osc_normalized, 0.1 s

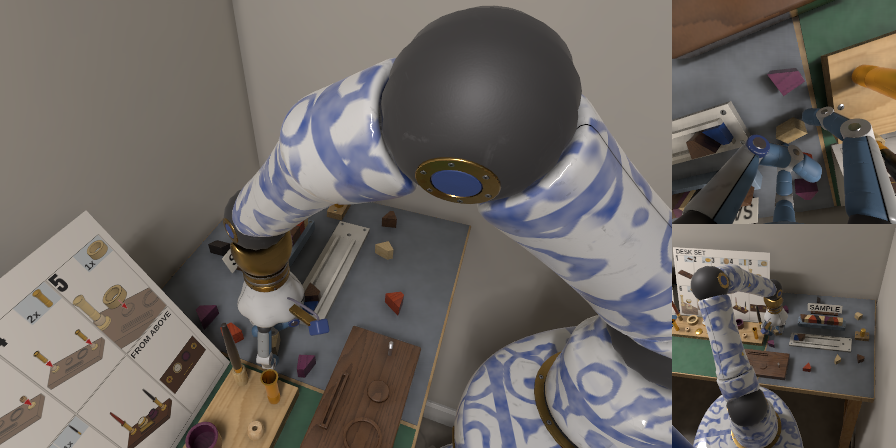R 481 -107 24, 1 0 -100, 90 43 1, 46, tips 0 28 102, 28 16 146, -28 16 146. Base. Camera 348 259 606, 8 -73 -67, -100 -9 -2

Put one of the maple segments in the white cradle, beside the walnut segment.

[0.000, 0.000, 0.000, 0.000, 0.000, 0.000, 0.57, 0.000, 0.000, 0.000, 0.000, 0.000, 0.000, 0.000, 0.000, 0.000, 0.000, 0.000, 0.000]
